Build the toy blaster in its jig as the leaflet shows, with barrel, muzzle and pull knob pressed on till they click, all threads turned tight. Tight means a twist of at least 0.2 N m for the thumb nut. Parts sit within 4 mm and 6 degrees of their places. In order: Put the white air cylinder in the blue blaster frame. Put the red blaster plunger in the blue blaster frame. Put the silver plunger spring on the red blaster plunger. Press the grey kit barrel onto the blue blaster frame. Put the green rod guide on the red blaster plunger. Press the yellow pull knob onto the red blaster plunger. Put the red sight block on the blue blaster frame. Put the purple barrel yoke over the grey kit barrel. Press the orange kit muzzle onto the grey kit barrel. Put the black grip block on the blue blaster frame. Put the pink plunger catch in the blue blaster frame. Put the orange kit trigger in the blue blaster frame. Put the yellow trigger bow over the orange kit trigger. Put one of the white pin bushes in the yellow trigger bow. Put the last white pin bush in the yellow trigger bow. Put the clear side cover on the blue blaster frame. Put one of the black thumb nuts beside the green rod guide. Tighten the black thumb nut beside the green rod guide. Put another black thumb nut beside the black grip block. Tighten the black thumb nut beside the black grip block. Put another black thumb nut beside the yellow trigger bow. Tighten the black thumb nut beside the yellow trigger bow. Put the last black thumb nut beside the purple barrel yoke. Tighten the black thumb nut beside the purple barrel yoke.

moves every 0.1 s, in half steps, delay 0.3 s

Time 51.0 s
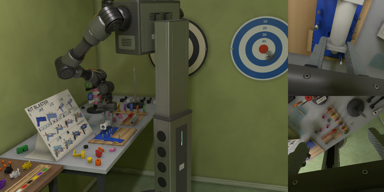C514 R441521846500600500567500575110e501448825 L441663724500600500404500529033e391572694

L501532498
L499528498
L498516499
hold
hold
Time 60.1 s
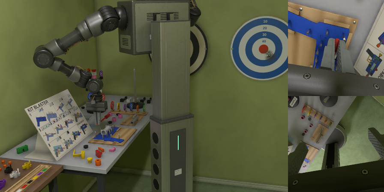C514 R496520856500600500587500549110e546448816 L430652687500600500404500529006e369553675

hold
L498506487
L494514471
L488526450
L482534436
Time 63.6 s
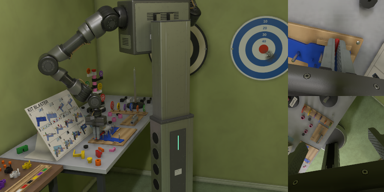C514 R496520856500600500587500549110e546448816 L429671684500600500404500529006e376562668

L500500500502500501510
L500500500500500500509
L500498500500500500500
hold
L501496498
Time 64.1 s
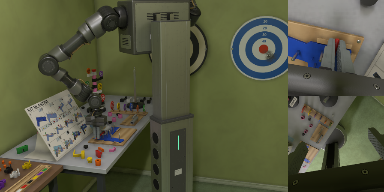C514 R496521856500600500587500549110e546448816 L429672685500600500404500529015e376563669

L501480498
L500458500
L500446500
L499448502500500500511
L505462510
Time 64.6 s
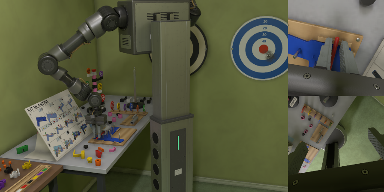C514 R496521856500600500587500549110e546448816 L429669685500600500404500529015e375562668

L512476522
L525478547e501518559
L535470569e505530600
L546464589e518540646
L550462603e538540683
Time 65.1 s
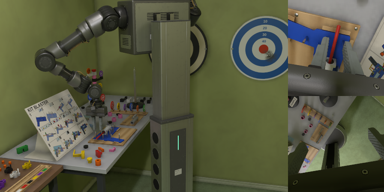C514 R496520856500600500587500549110e546448816 L432658689500600500404500529026e373558670

L550472611e558532695
L552484612e569520680
L556498611498498501500e573502666
L556508611e572492641
L554514611e569494611
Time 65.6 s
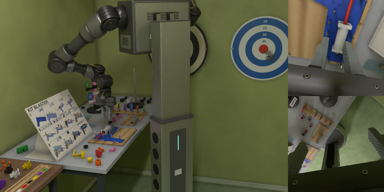C514 R496521856500600500587500549110e546448816 L443650712500600501404500529026e379565702

L557516614e569498588
L557516614e570498573
L556516611e570498565
L557516614
L555516613502498501500
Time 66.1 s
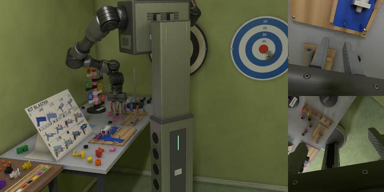C514 R496521856500600500587500549110e546448816 L457653740500600499404500528026e397565735

L555514613
L556516611
L552520604
L547526592
L529534557
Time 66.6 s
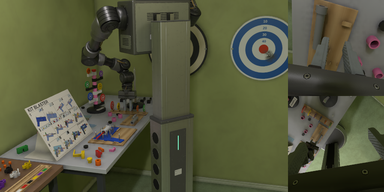C514 R496521856500600500587500549110e546448816 L471657769500600499404500528026e416564751

L511540524
L499530504
hold
hold
hold
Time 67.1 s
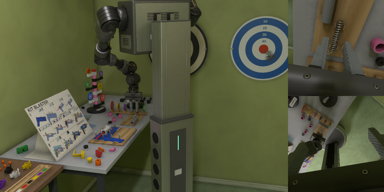C514 R496521856500600500587500549110e546448816 L479665786500600499404500528026e434565757

L498512499500504500500
L498526499500506500500
L499536498
L498536499
L498532499
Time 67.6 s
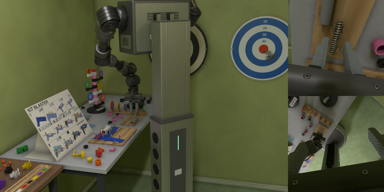C514 R496521856500600500587500549110e546448816 L479668785500600500405500530026e435567756

L500524500
hold
hold
L500500500
L500500500500500500485
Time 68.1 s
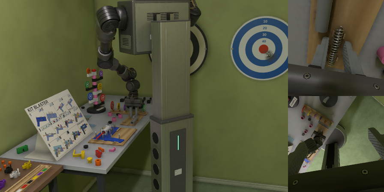C514 R496521856500600500587500549110e546448816 L479675785500600500405500530026e439570754

L500500500
hold
hold
hold
L500500500500500500497
L500500500500500500497
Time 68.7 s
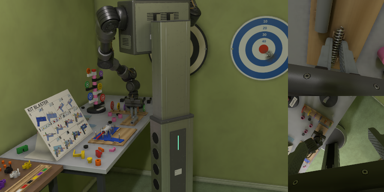C514 R496521856500600500587500549110e546448816 L479675785500600500405500530014e439570754

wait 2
L499468496
L494440486
L480434454e422478495
L466446419e408490478
L457456393e404498465
L455458388e412500459
L456460384500500500500e420500455
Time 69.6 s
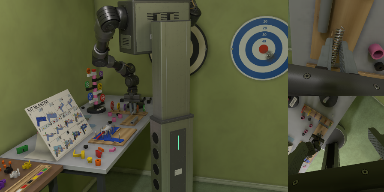C514 R496521856500600500587500549110e546448816 L476664777500600500405500530014e426567753

L456462384e428488463
L456468384e437482473
L455474386e443488468
L454482384e446502452
L455490382e446512437
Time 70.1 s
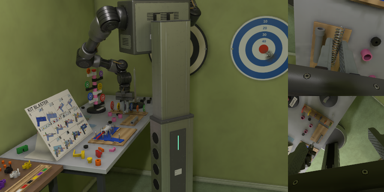C514 R496520856500600500587500549110e546448816 L465655751500600501405500530014e409566745

L455500382e444518422
L456510382e440526396
L454518384500498500500
L457524387
L458526391
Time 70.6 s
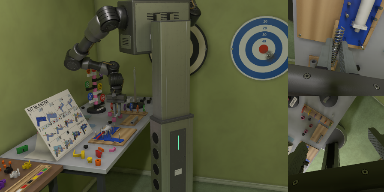C514 R496521856500600500587500549110e546448816 L454652722500600501405500530014e395567732

L462524398
L464522405
L464520414
L470516432e486470381
L477512458e498482416
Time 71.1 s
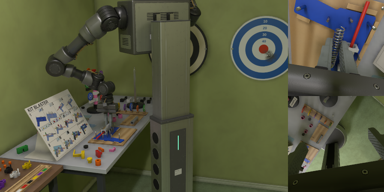C514 R496521856500600500587500549110e546448816 L443659692500600500404500529014e377566685

L489506480
L495504494
hold
hold
hold
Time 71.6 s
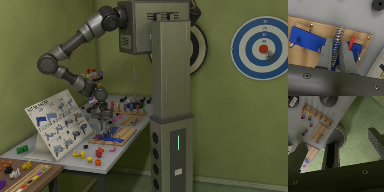C514 R496520856500600500587500549110e546448816 L438661681500600500404500529014e376562667

hold
L492502491
L480506483
L462512467
L452516458
L448522453
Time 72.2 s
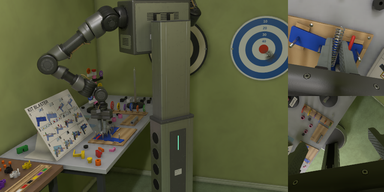C514 R496521856500600500587500549110e546448816 L437662680500600501404500529014e375561666

L452526458500500500500
L470534474e506500481
L488536492e511514493
L501528504
L503512509
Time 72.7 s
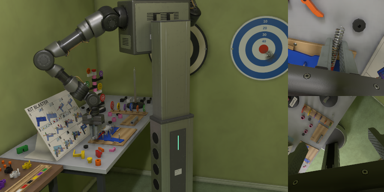C514 R496520856500600500587500549110e546448816 L425667670500600500404500529014e374555658

L505504512
L504500514
hold
hold
hold
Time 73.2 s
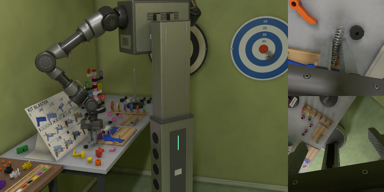C514 R496521856500600500587500549110e546448816 L425672671500600500404500529014e375558659

L503500511
L508500523
L512500537
L514500542
L515500548
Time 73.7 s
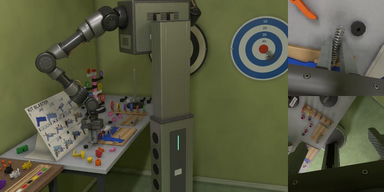C514 R496521856500600500587500549110e546448816 L426672674500600501404500529014e375559661

L515500548
L513500540
L510498530500500500507
L505498516
hold
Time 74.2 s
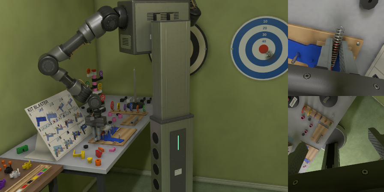C514 R496521856500600500587500549110e546448816 L430672685500600500404500529014e376563668

L500500500
L501498498
L499478496
L498458493
L497446495e481470492
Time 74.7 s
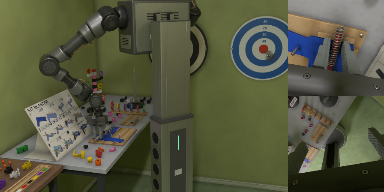C514 R496521856500600500587500549110e546448816 L430672688500600501404500529021e376564670

L501450502
L508466521
L513484540
L515496548
L512506543
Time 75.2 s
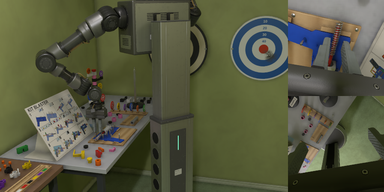C514 R496520856500600500587500549110e546448816 L430661688500600501404500529021e373558668

L508526528
L503544509
L500552494
L497546489
L497532491
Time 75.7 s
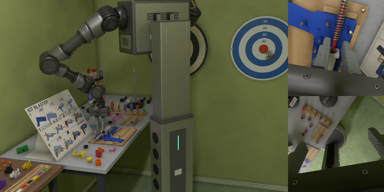C514 R496521856500600500587500549110e546448816 L433665697500600500404500529021e375564677

L499514496
L502504501
hold
hold
L498500499500500500491
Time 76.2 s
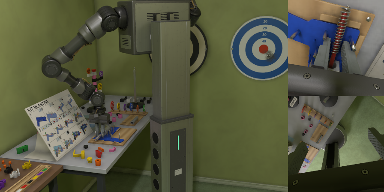C514 R496521856500600500587500549110e546448816 L433672695500600500404500529021e378566676

hold
hold
L500500500500500500496
L502500501
L504500507e502502515
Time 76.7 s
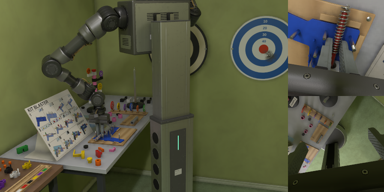C514 R496521856500600500587500549110e546448816 L432672695500600500404500529014e377566676

L505498516
L507498525
L510500530
L510500530
L508500523499500502510
L503500511499500502507
hold
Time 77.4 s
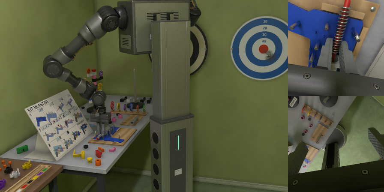C514 R496521856500600500587500549110e546448816 L434672700500600501404500529014e378568681

hold
L501500496
L496500484
L492500470
L490500464
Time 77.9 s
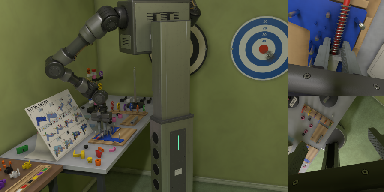C514 R496521856500600500587500549110e546448816 L435672703500600500404499529021e379569683

L490500464
L492500477
hold
hold
L500498500498500499491
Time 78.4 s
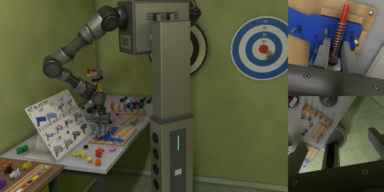C514 R496521856500600500587500549110e546448816 L433672696500600500404500529021e378567678

hold
L500500500
L500500500502500501496
L501500502
L504500507
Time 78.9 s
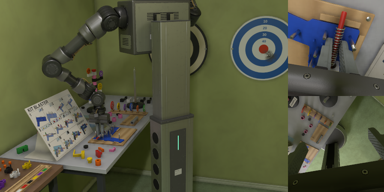C514 R496521856500600500587500549110e546448816 L432672695500600499404500529014e377566677

L505500516
L507500525
L509500532
L508500528
L508500523
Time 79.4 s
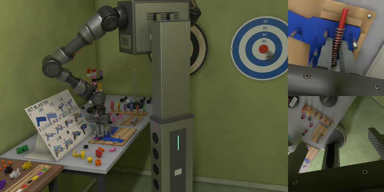C514 R496521856500600500587500549110e546448816 L433672696500600500404500529014e378567678

hold
L503500505
L503500505501500498500
hold
hold
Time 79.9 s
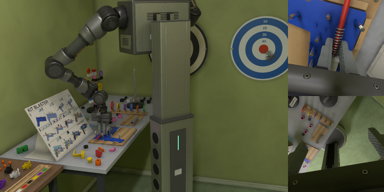C514 R496521856500600500587500549110e546448816 L435672702499600500404500529014e379569682

L501500502
L502500501500500500510e498498506
L502500499500500500507
hold
L501500498
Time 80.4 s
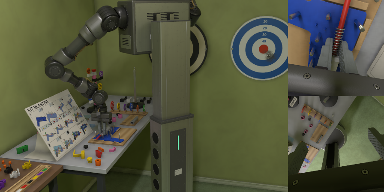C514 R496521856500600500587500549110e546448816 L435672702500600500404500529014e379569683

L500496500
L500476500
L500456500
L498444499
L498444499500502500509
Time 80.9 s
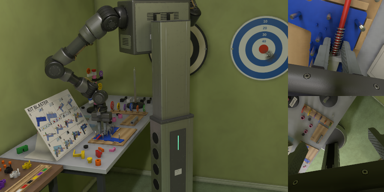C514 R496521856500600500587500549110e546448816 L435671702500600500404500529021e379569683

L500452500500512500500
L500460500500528500500e489484524
L505454506500552500500e489484543
L510446514500572500500
L522460532500582500500
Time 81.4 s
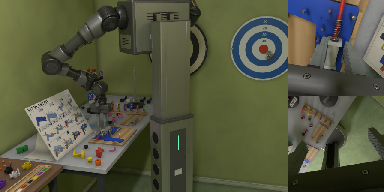C514 R496521856500600500587500549110e546448816 L435657702500600500407500538030e375563684

L535482550499586502500
L547500565499588502500
L551508572498588501500
L551512572498586499500e559512610
L551512572500586500500e558504599
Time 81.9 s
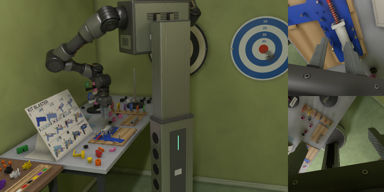C514 R496521856500600500587500549110e546448816 L441649711500600501454500589030e379565707

L550512570500586500500
L551510572500586500500
L553510573500586500500
L553510573500588500500
L551512572500588500500
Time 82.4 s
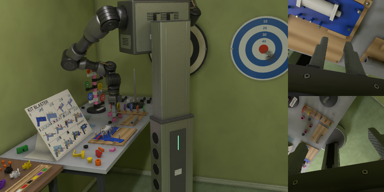C514 R496521856500600500587500549110e546448816 L454652730500600500528500596030e394566731

L551510572502586499500e558482564
L550510570502584499500
L550510570500586500500
L551510572500588500500
L552510570501586498500
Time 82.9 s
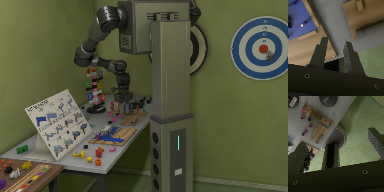C514 R496521856500600500587500549110e546448816 L467655748500600500587500549030e410563748

L549514567501582498500
L542520561500574500500
L526532539502548501500
L512538516502522501500
L502530501
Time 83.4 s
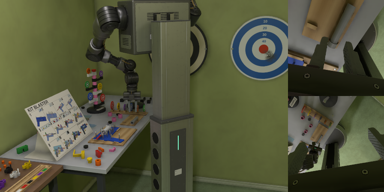C514 R496521856500600500587500549110e546448816 L479658764500600499599500484030e423559758

hold
hold
hold
L498512501501496498500
L498526501
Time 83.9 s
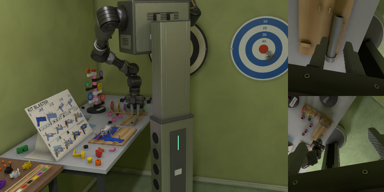C514 R496521856500600500587500549110e546448816 L481665768500600500595500469030e431561760

L496536501500496500500
L500536500e506532479
L500532500e505530478
L501526498
L500514500
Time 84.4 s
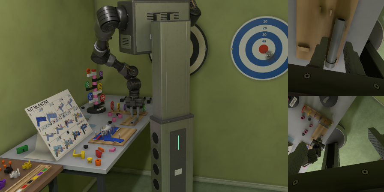C514 R496521856500600500587500549110e546448816 L481670768500600500596500471030e431563758

hold
hold
L500498500500500500482
hold
hold
hold
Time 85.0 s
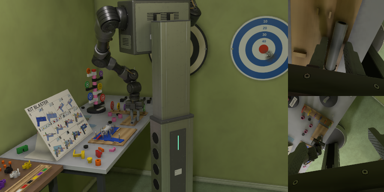C514 R496521856500600500587500549110e546448816 L481674768500600500596500471030e433568755

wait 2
L499472498500500500490
L492446491
L473442467
L453456435
L436466414
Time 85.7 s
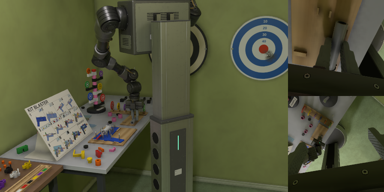C514 R496521856500600500587500549110e546448816 L481671768500600501596500471017e430565756

L430472408
L430476406
L434478409e425488458
L440480421
L450482432e439498452
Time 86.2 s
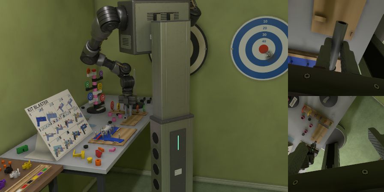C514 R496521856500600500587500549110e546448816 L467660750500600501596500471017e409562749

L465486452e454508452
L478492470e471510464
L490496486500502500500e487506479
hold
hold
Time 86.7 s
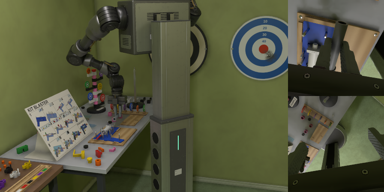C514 R496521856500600500587500549110e546448816 L455656733500600500596500471017e396562738

hold
L495506509
L489512522
L479520542
L473528554
